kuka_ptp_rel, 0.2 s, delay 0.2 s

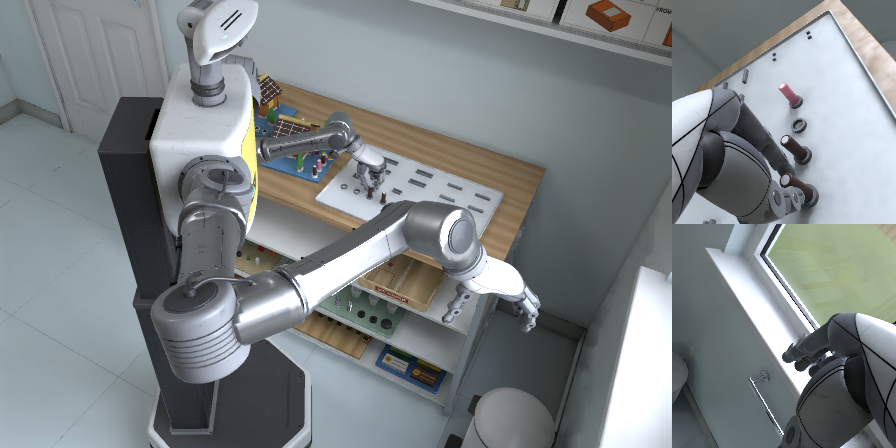R joints 78 108 -66 127 86 -61 46, 543 -444 495, 0 0 -100, 100 0 0, 104, tips 9 -10 133, 25 112 135, 7 113 135, -11 113 131. L joints -13 25 6 120 35 -67 -13, 454 407 47, 5 -1 -100, -96 28 -5, 2, tips 16 -36 134, 18 -61 136, 7 -47 76, -11 -44 68. Torso joints 842. Base. Camera 251 -1039 1265, 5 72 -69, 100 -3 4

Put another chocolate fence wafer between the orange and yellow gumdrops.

L: PTP_REL {A1 0.16, A2 0.48, A3 0.31, A4 0.99, A5 0.32, A6 -1.00, A7 0.72}
L: GRIP(0.0)
L: SET_middle({middle_x 0.0, middle_y -0.1, middle_z -2.7})
L: SET_ring({ring_x 0.0, ring_y -1.0, ring_z -2.8})
